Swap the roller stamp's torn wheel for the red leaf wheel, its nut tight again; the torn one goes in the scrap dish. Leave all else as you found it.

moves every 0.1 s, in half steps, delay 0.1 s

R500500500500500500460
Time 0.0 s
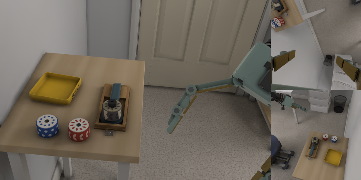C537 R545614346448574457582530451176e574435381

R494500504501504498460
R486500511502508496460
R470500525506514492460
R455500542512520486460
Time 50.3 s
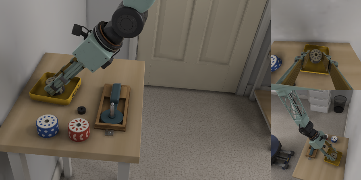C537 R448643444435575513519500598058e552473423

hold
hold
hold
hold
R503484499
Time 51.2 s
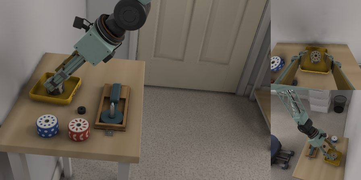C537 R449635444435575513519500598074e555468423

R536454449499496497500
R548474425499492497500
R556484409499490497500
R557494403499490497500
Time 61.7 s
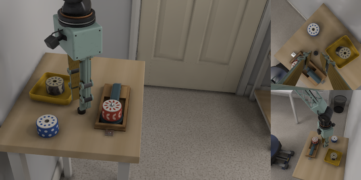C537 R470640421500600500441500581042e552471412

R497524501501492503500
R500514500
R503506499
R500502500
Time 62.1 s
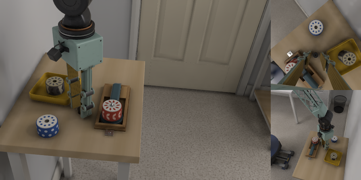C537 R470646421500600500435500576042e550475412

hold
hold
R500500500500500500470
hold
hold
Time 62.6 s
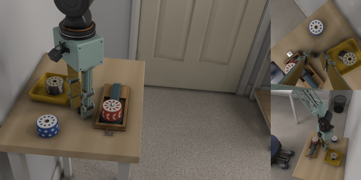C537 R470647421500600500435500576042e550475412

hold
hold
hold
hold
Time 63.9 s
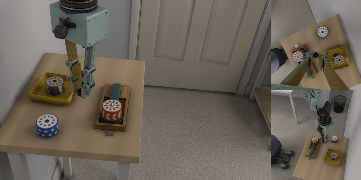C537 R472626420499600500413499550024e558458411

R563498480501462498500
R568498480501460498500
R568502480499462497500
R565506481499464497500
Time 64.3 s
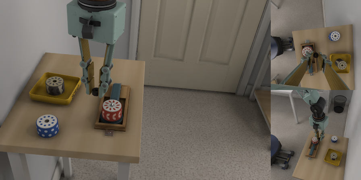C537 R484625417498600501404498527024e562451408

R545512486500472496500
R521516493500480496500
R505514498
hold
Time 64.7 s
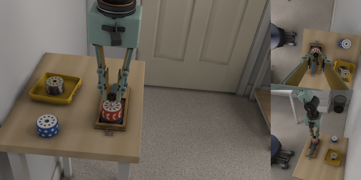C537 R494628414500600500400500504024e564449407

hold
hold
hold
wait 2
R500506500
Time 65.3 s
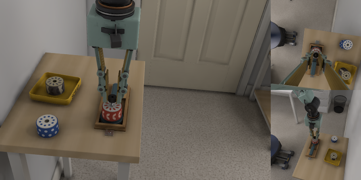C537 R494628414500600500400500505024e564449407

R499512502
R497516501
R498514499
R500510500
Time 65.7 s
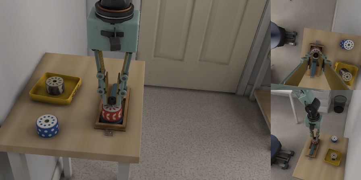C537 R493630414500600500400500505024e563450407

R500510500
hold
hold
hold
R500502500500532500500
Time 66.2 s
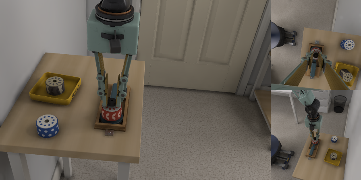C537 R494631414500600500400500505024e562451407

R500502500500566500500
R500502500500582500500
R500502500500584500500
R500502500500584500500
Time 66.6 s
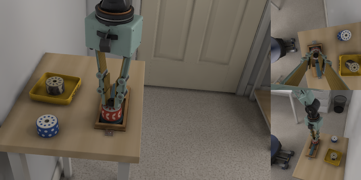C537 R493631414500600500412500548024e562451407

R500502500500582500500
R500502500500584500500
R500502500500582500500
R501502498500582500500
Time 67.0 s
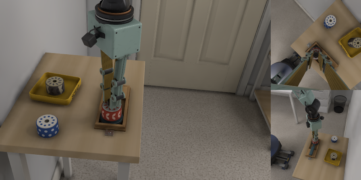C537 R493631414500600500449500586024e562451407

R501502498499582502500
R500502500499584502500
R500502500500584500500
R500502500500582500500
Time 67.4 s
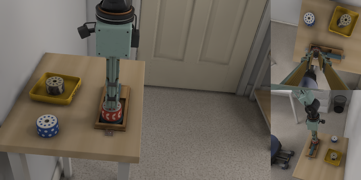C537 R493631414500600500507500600024e562451407

R500502500500582500500
R500502500498582499500
R500502500498582499500
R500502500500584500500
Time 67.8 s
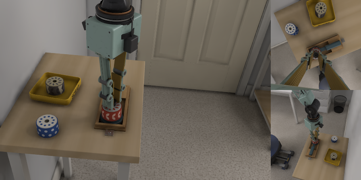C537 R493631414500600500562500578024e562451408

R500502500500584500500
R500502500500582500500
R500502500500582500500
R501502498500582500500
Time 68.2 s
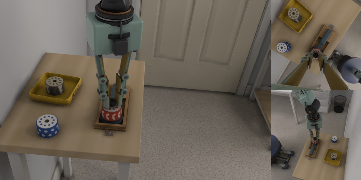C537 R494631414500600500596500529024e562451408

R500502500500582500500
R500502500500582500500
R500502500500584500500
R500502500500584500500
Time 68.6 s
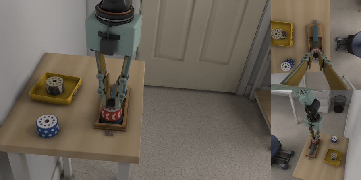C537 R494631414500600500595500470024e562451408

R500502500500584500500
R498502499500582500500
R498502499500582500500
R498502499500582500500
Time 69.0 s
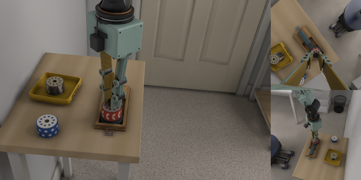C537 R494632414500600500555500416024e562451408

R500502500500578500511
R500502500500552500500
R500502500500516500500
R500500500500470500500
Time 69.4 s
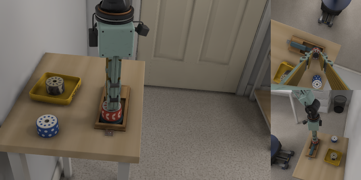C537 R494632414500600500513500401035e562451408

R500500500500434500500
R498500499500416500500
R500500500500414500500
R500500500500414500500
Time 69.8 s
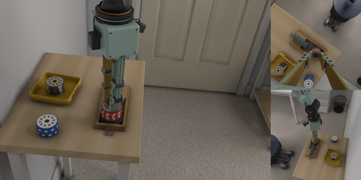C537 R494632414500600500549500413035e562451407

R500500500500414500500
R500500500500414500500
R500500500500414500500
R500500500500416500500
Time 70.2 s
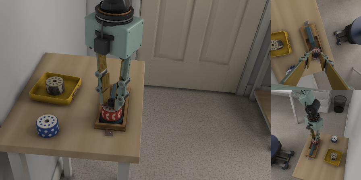C537 R494632414500600500591500458035e562451407

R500500500500416500500
R500500500500414500500
R500500500500414500500
R500500500500414500500
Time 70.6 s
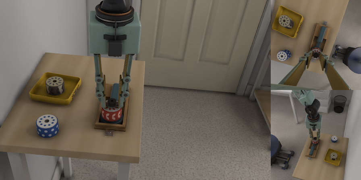C537 R494632414500600500598500519035e562451407

R500500500500414500500
R500500500500416500500
R500500500500416500500
R500500500500414500500
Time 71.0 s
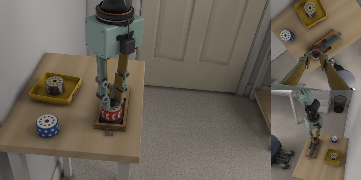C537 R494632414500600500569500573035e562451407

R500500500500414500500
R500500500500414500500
R500500500500416500500
R500500500500416500500
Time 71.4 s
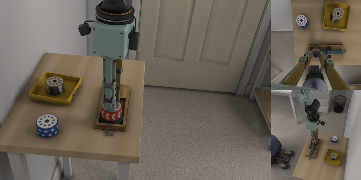C537 R494632414500600500513500599035e562451407

R500500500500414500500
R500500500500414500500
R500500500500414500500
R500500500500416500500
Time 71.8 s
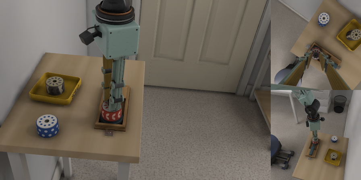C537 R494632414500600500453500588035e562451408

R500500500500414500500
R500500500500414500500
R500500500500414500500
R500500500500416500500
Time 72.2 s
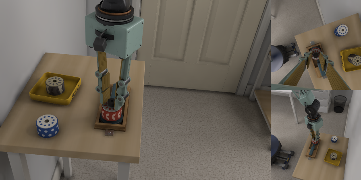C537 R493632414500600500407500537035e562451408

R500500500500416500500
R500500500500414500500
R500500500500414500500
R500500500500414500500
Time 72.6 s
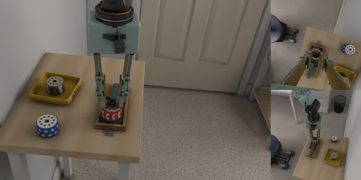C537 R494632414500600500401500483035e562451408

R500500500500416500500
R500500500500416500500
R500500500499420502477
R500500500499448502500
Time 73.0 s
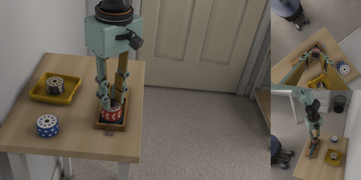C537 R494632414501600500430500429035e562452407

R500500500500478500500
hold
hold
R500500500500500500500
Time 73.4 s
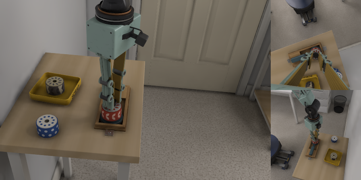C537 R494632414500600500449500414024e562451408

hold
hold
R500500500500534500500
R500500500500570500500
R500500500500586500500
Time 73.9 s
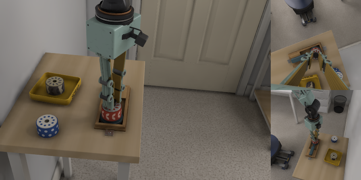C537 R494632414500600500442500419024e562451408

R500500500500584500500
R500500500500584500500
R500500500500586500500
R500500500501586498500
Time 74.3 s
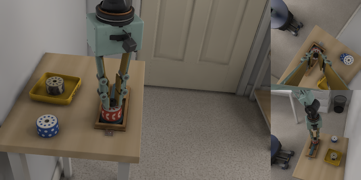C537 R494632414500600500405500467024e562451408

R500500500501586498500
R500500500500586500500
R500500500500586500500
R500500500500584500500
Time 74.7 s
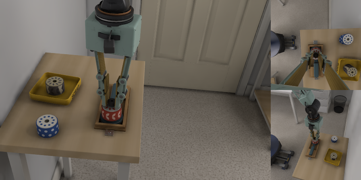C537 R493632414500600500404500530024e562451407

R500500500500584500500
R500500500500586500500
R500500500500586500500
R500500500500584500500
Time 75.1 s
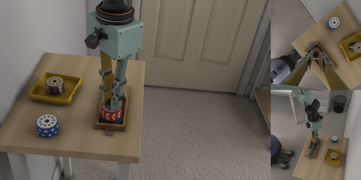C537 R494632414500600500440500580024e562451407

R500500500500586500500
R500500500498586499500
R500500500498586499500
R500500500500584500500
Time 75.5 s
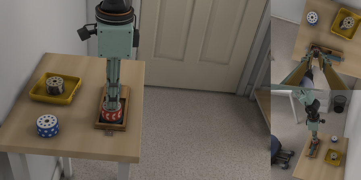C537 R493632414500600500498500600024e562451407

R500500500500586500500
R500500500500586500500
R500500500500586500500
R500500500500586500500
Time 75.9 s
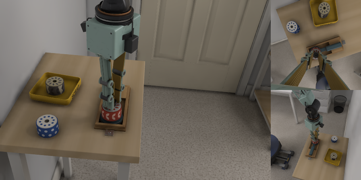C537 R493632414500600500557500582024e562452407

R500500500499584502500
R500500500499584502500
R500500500500586500500
R500500500500586500500
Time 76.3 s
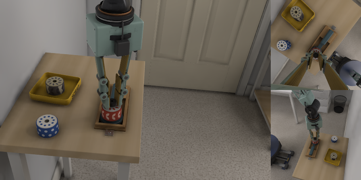C537 R494632414500600500594500534024e562451407

R500500500500586500500
R500500500500586500500
R500500500500586500500
R500500500500586500500
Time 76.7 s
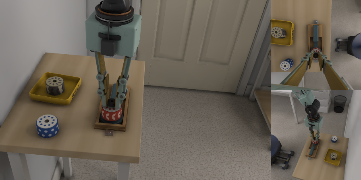C537 R494632414500600500596500472024e562452408

R500500500500584500500
R500500500500584500500
R500500500502584501500
R500500500502568501511
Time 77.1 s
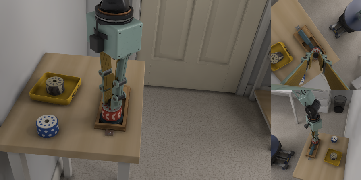C537 R494632414501600500562499421024e562452408

R500500500500536500500
R500500500500494500500
R500500500500450500500
R500500500500422500500
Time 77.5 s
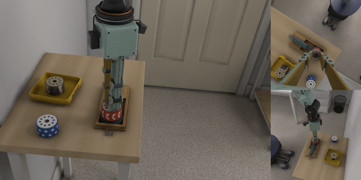C537 R494632414500600500538500407035e562451408

R500500500500414500500
R500500500500414500500
R500500500500414500500
R500500500500414500500
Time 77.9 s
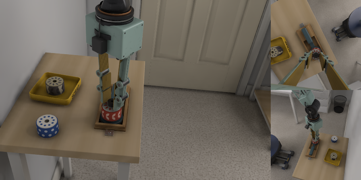C537 R494632414500600500583500444035e562451408

R500500500500414500500
R500500500500414500500
R500500500500416500500
R500500500500416500500
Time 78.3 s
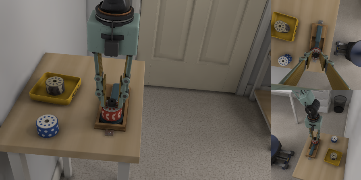C537 R494632414500600500600500503035e562451407

R500500500500416500500
R500500500500414500500
R500500500500414500500
R500500500500414500500
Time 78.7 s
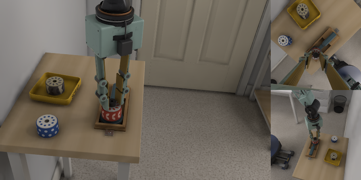C537 R494632414500600500579500561035e562451408

R500500500500416500500
R500500500500414500500
R500500500500414500500
R500500500500416500500
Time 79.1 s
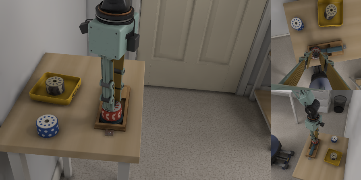C537 R494632414500600500528500596035e562451408

R500500500500416500500
R500500500500414500500
R500500500500414500500
R500500500500416500500
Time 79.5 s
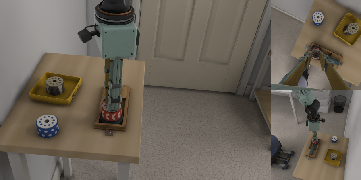C537 R494632414500600500460500591035e562451408

R500500500500416500500
R500500500500414500500
R500500500500414500500
R500500500500414500500
